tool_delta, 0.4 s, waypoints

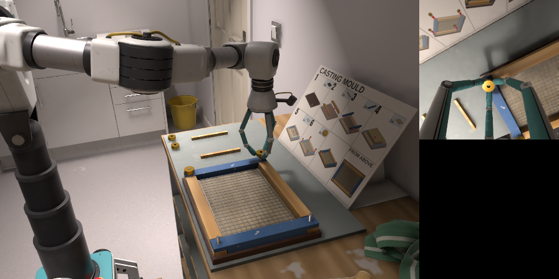R 125 530 905, 0 100 0, -66 0 -75, 23, tips 0 -19 198, 14 8 199, -16 10 199. Base. Camera 1459, -3 47 88, 100 6 0

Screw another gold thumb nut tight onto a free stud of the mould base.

R500501507500500500485t500511497i484489493m517491494 B500500500
